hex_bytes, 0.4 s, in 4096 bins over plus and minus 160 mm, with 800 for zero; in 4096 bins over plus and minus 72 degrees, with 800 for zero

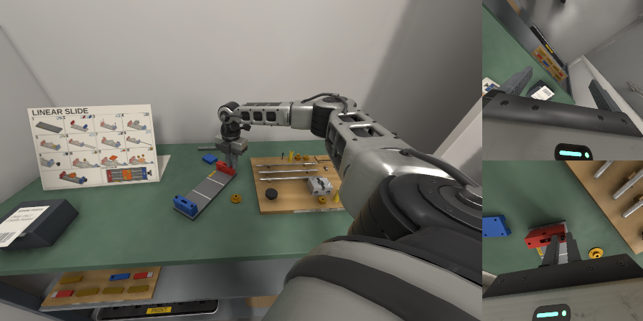R -36 388 507, 0 100 0, 87 0 -50, 15. L -451 150 12, 0 100 0, -73 0 -68, 110. Base. Head -43 36. Camera 452, 0 59 81, 100 0 0

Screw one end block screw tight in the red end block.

7FD8028038057F12A7DD0800800800800800800000800800800800800
